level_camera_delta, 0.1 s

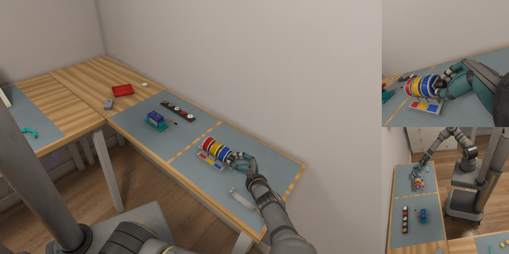R 181 586 512, -70 31 64, 67 0 74, 25, tips 12 19 104, 17 58 106, 3 57 105. Base. Camera 629, 4 66 75, 100 -6 0

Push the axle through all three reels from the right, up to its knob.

R500500500500500500510t501496500i500506500m500506500 B500500500
